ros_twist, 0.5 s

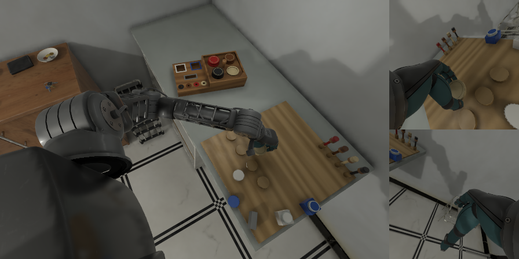R 368 -465 928, 0 0 -100, 100 0 0, 96, tips 15 -12 123, 21 106 124, 4 106 125, -13 107 122. L 504 204 841, -1 -1 -100, -97 23 1, 52, tips 15 -12 124, 24 -78 125, 6 -78 125, -10 -40 59. Base. Head 72 64. Camera 179 59 1502, 14 42 -90, 95 -31 0

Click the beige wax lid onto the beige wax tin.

right_twist: {linear: {x: 0.000, y: 0.000, z: 0.000}, angular: {x: 0.00, y: 0.00, z: 0.00}}
right_gripper: {position: 0.096}
right_thumb: {thumb_x: 0.000, thumb_y: 0.000, thumb_z: 0.000}
right_index: {index_x: 0.000, index_y: 0.000, index_z: 0.000}
right_middle: {middle_x: 0.000, middle_y: 0.000, middle_z: 0.000}
right_ring: {ring_x: 0.000, ring_y: 0.000, ring_z: 0.000}
left_twist: {linear: {x: 0.086, y: 0.097, z: -0.040}, angular: {x: 0.00, y: -0.03, z: 0.24}}
left_gripper: {position: 0.037}
left_thumb: {thumb_x: 0.000, thumb_y: 0.000, thumb_z: 0.000}
left_index: {index_x: 0.000, index_y: 0.000, index_z: 0.000}
left_middle: {middle_x: 0.000, middle_y: 0.000, middle_z: 0.000}
left_ring: {ring_x: 0.000, ring_y: -0.002, ring_z: -0.003}
cmd_vel: {linear: {x: 0.000, y: 0.000}, angular: {z: 0.000}}
head: {pan: 0.00, tilt: 0.00}
